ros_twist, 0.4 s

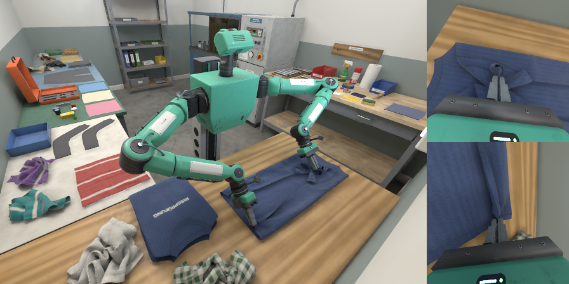R 595 -248 853, 68 1 -73, 73 0 68, 3. L 556 246 872, 70 1 -71, 0 -100 -1, 3. Base. Camera 863 -646 1555, -66 48 -58, 57 82 3

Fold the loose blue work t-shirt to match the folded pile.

right_twist: {linear: {x: 0.000, y: 0.000, z: 0.000}, angular: {x: 0.00, y: 0.00, z: 0.00}}
right_gripper: {position: 0.018}
left_twist: {linear: {x: 0.000, y: 0.000, z: -0.002}, angular: {x: 0.00, y: 0.00, z: 0.00}}
left_gripper: {position: 0.025}
cmd_vel: {linear: {x: 0.000, y: 0.000}, angular: {z: 0.000}}
